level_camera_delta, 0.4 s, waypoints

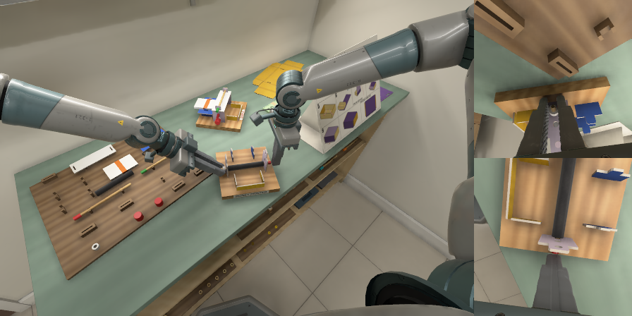R 127 534 446, 0 100 0, -17 0 99, 0. L -55 539 415, 69 72 12, -17 0 99, 14. Base. Camera 577, 0 76 65, 100 0 0

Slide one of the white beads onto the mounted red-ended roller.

L500500500500500500515
